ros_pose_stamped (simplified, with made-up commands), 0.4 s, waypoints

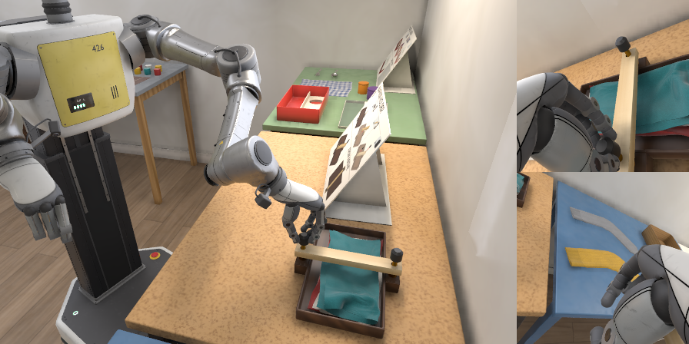R 483 -323 204, 3 -1 -100, 98 -17 3, 14, tips 16 30 122, 18 72 124, 7 47 80, -11 43 71. L 782 41 93, 2 1 -100, -64 -76 -2, 14, tips 16 -34 134, 26 -64 135, 6 -65 135, -11 -59 132. Base. Camera 1093 -517 627, -53 68 -50, 80 60 -3
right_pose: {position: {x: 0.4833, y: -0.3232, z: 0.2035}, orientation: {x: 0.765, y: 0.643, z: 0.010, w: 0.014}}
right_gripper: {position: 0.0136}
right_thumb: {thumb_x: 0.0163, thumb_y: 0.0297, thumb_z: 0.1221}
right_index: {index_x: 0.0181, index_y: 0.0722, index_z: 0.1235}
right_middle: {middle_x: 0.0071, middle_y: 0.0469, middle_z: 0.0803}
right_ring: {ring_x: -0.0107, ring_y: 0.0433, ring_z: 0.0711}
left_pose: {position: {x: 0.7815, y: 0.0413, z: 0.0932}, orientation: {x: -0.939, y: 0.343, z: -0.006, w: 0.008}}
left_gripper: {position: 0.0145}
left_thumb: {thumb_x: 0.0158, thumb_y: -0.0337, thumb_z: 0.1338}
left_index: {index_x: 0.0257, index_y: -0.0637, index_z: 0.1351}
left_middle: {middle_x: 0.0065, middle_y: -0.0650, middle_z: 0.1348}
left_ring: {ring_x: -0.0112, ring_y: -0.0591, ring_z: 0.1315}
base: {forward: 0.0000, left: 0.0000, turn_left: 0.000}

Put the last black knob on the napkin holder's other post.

right_pose: {position: {x: 0.4845, y: -0.3233, z: 0.2032}, orientation: {x: 0.765, y: 0.643, z: 0.010, w: 0.013}}
right_gripper: {position: 0.0133}
right_thumb: {thumb_x: 0.0166, thumb_y: 0.0297, thumb_z: 0.1221}
right_middle: {middle_x: 0.0071, middle_y: 0.0469, middle_z: 0.0804}
right_ring: {ring_x: -0.0107, ring_y: 0.0435, ring_z: 0.0706}
left_pose: {position: {x: 0.7818, y: 0.0424, z: 0.0878}, orientation: {x: -0.939, y: 0.343, z: -0.002, w: 0.007}}
left_gripper: {position: 0.0005}
left_thumb: {thumb_x: 0.0158, thumb_y: -0.0405, thumb_z: 0.1312}
left_index: {index_x: 0.0244, index_y: -0.0597, index_z: 0.1338}
left_middle: {middle_x: 0.0064, middle_y: -0.0628, middle_z: 0.1337}
base: {forward: -0.0001, left: 0.0000, turn_left: 0.000}
